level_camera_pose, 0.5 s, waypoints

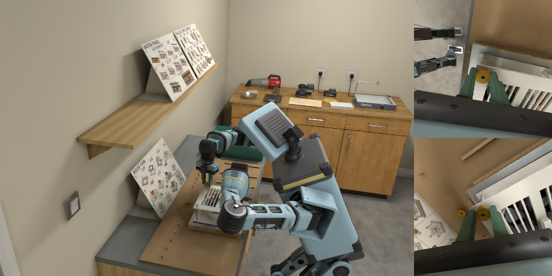R 16 990 1590, 0 100 -1, 85 0 -52, 27. L 152 990 1358, -1 100 0, -97 -1 26, 25. Base. Camera 1141, 1 42 91, 100 -2 0
R504748648500600499585500448027 L538748590499600500403499526025 B500500500

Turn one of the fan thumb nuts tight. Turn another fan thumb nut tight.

R504748648499600499492499400000 L538748590500600500479500598000
